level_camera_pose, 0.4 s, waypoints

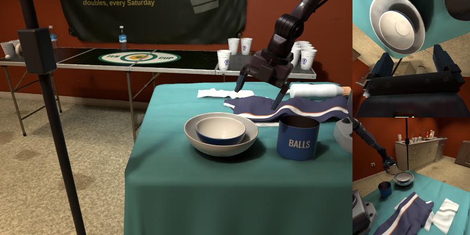R 207 263 693, -27 95 15, 82 31 -49, 94. Camera 458, -1 42 91, 100 3 0
R552566423473595515582531451094

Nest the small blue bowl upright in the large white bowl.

R552565423473595515582531451094
